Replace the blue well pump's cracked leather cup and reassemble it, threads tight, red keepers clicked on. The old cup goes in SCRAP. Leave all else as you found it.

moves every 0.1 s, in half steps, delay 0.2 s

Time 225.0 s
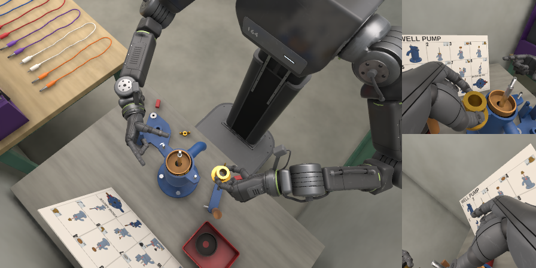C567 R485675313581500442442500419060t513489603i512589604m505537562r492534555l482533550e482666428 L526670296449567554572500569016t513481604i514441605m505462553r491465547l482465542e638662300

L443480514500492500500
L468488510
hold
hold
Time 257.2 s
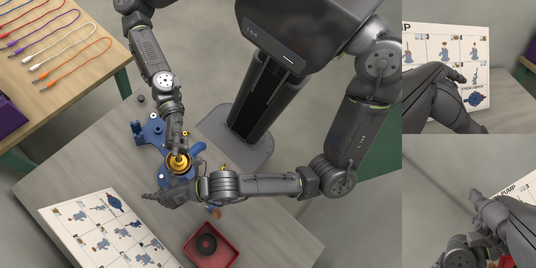C567 R513652303582498442442499418000t546584566i519538545m504538544r489536540l476532546e466652418 L491690292446567551569499573060t513511603i512411604m505464562r492466556l482467550e606667295

L557498590
L511498604
L472498566
L455498514
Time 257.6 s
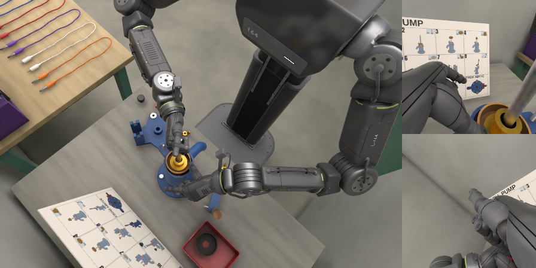C567 R513652303582498442442499418000t546584566i519538545m504538544r489536540l476532546e467652418 L502690302446567551569500573060t513511603i512411604m505464562r492466556l482467550e617670301

L467498480
L487498473
L502498476
L504496476t500493503
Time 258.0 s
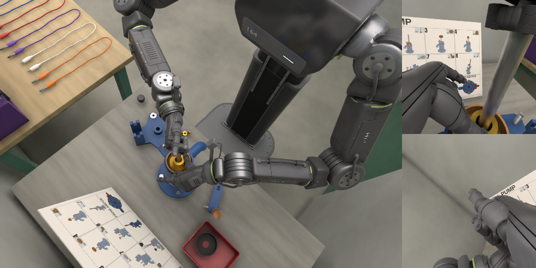C567 R513652303582498442442499418000t546584566i519538545m504538544r489536540l476532546e467652418 L497691303446567552569499573066t512516601i512411604m505464562r492466556l482467550e612671301

L498496477t501491503
L492496478t501490504
L487498483t502489504
L482498489t504488505
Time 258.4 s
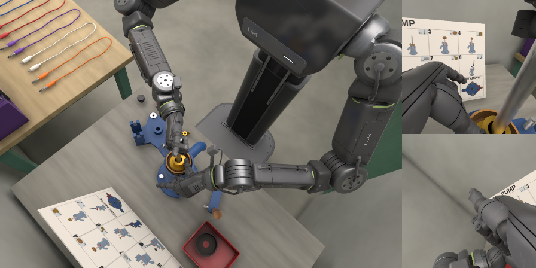C567 R513652303582498442442498418000t546584566i519538545m504538544r489536540l476532546e467652418 L497690299446567552569499572066t510517600i512411604m505464562r492466556l482467550e612670299

L478498498t505488505
L477500504t507489504
L477500512t509489504
L475500516t512489504
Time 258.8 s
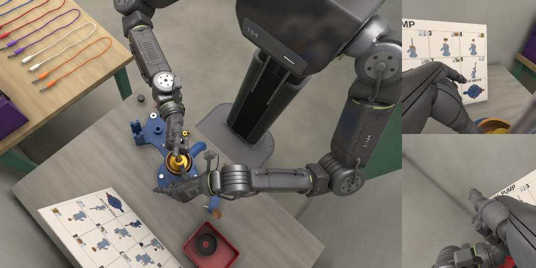C567 R513652303582498442442499418000t546584566i519538545m504538544r489536540l476532546e466652418 L494690296447567552569499572062t505512602i512411604m505464562r492466556l482467550e609669298

L465500500t514493503
L467498471t510500500e464488483
L508498457t499507498
L560500462t495508498
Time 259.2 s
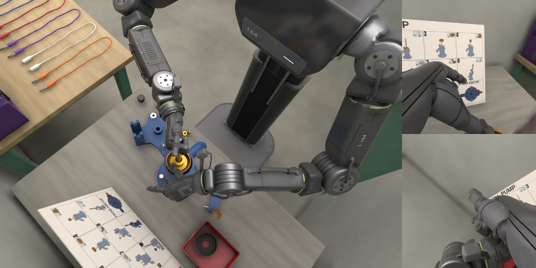C567 R513652303582498442442499418000t546584566i519538545m504538544r489536540l476532546e466652418 L489690296447567552569499572051t518502606i512411604m505464562r492466556l482467550e604669298

L593498503t494508498
L595496548t497504499
L557496590
L512498602
